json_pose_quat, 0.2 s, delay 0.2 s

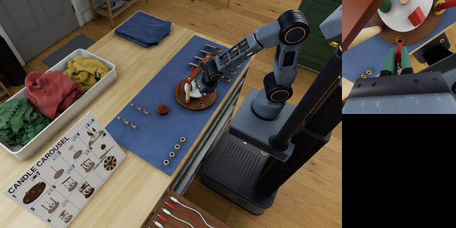R 369 123 156, 21 -12 -97, -50 -86 0, 13. Base. Camera 66 910 1083, 32 -50 -81, -84 -54 0
{"arm": {"position": [0.369, 0.123, 0.156], "rotation": [0.033, 0.958, -0.259, 0.118], "gripper": 0.013}, "base": [0.000, 0.000, 0.000]}

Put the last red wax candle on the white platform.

{"arm": {"position": [0.370, 0.123, 0.137], "rotation": [0.033, 0.957, -0.259, 0.124], "gripper": 0.000}}
